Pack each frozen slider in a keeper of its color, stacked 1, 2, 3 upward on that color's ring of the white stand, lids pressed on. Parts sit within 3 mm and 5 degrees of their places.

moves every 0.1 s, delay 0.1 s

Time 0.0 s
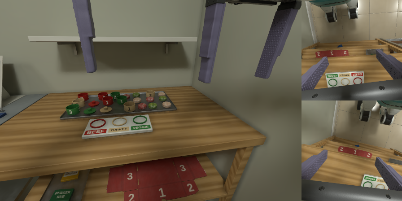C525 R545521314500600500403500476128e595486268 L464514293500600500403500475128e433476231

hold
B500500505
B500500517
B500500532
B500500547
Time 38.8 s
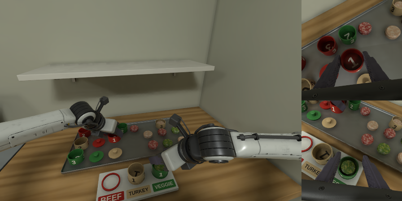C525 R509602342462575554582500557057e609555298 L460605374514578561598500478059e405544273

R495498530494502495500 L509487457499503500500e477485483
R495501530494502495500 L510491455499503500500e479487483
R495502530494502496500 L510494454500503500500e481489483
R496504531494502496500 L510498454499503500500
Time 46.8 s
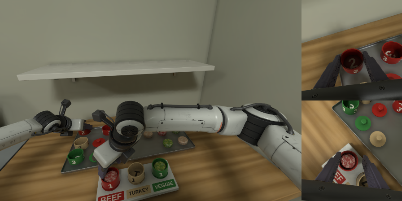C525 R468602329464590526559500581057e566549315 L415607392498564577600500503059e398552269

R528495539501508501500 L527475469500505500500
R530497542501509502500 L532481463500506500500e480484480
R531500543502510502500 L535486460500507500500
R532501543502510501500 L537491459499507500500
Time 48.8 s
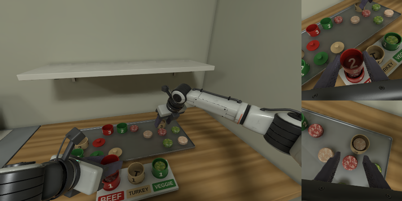C525 R517605396479585549591499541060e585553311 L469597329524564573595500468059e383545253

R499511500 L498506494
R499514500 L498507494
R500515500 L498506495
R500515500e500503500 L499506497e498501499
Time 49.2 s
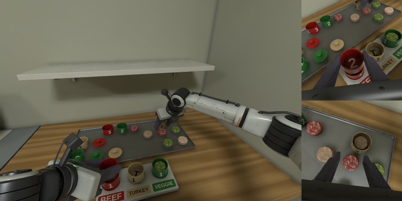C525 R517611396479585549591499540060e585556311 L468600327524564573595500468059e382546252

R500512500 L500506499e501501501
R500508500 L500506500e501502501
R500506500 L500506500
R500504500
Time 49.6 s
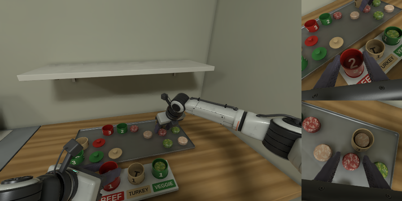C525 R517615396479585549591499541060e585557311 L468602326524564573595500468059e382547252

hold
hold
R500500500500500500484 L500501500500500500509
hold
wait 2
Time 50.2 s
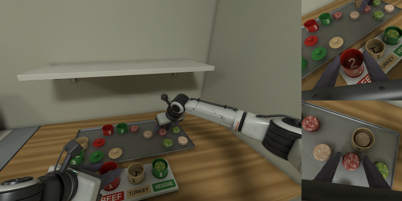C525 R517616396479585549591499541052e585557311 L468602326525564573595500468060e382548252

hold
hold
R500498499500500500495 L500498500
R497490496 L500489500
R493481492500498500500 L499478501
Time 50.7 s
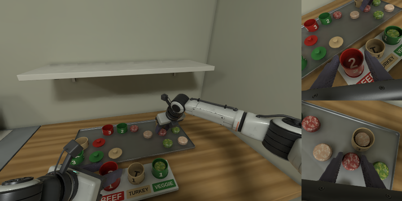C525 R517615396479585549591499541048e585556311 L468602326524564572595500468068e382547252

R485477482500495500500 L498471506
R477477472500493500500 L495470515501501500500e499481496
R471479465499492500500 L490482530e502488500
R468480461499491500500 L485497543501501499500e502500503
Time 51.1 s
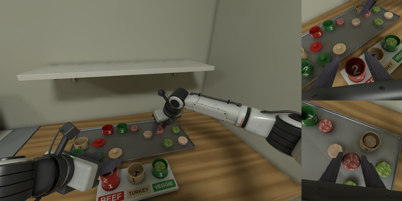C525 R509605386475585547588499547048e587552311 L466590331525564573595500467068e382540251

R467483460499490500500 L484507548502502499500e503505506
R467484459500490500500 L483510549e505506509
R466485458500490501500 L483511549502501500500e509507513
R466487458499490500500 L484512548502502500500e511506514
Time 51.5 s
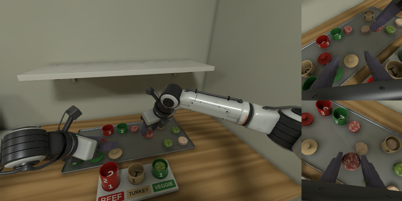C525 R497599371470585544581499558048e586550311 L460593349527562573594500466068e383542254

R466489458499490500500 L484513548502502499500e513507516
R465489458500490500500 L483512549502501499500e515507517
R465491458500490500500 L483513548502501500500e519507520
R466494458499490500500 L483515547502501500500
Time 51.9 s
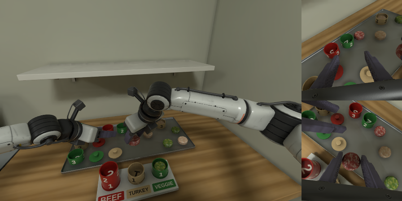C525 R480592350463585538570499571048e577546313 L452597373530560574593500463068e392544263

R467496459499490501500 L484513547502501499500
R469499461499491500500 L485512544502501500500
R475501468500493500500 L488510536502501500500
R482502477500495500500 L491508526
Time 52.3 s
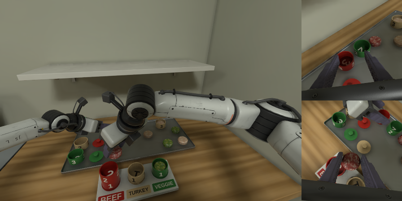C525 R466591332458585532560500580048e567545314 L446603393532558575592500461068e403554272

R490502488500497501500 L495505514501500500500
R497501496
hold
hold
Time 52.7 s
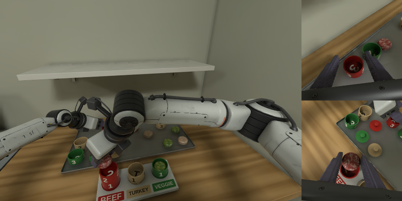C525 R462592328456585530557500582048e566546314 L444604398532557575592500461068e406557274

hold
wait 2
R500500501
hold
hold
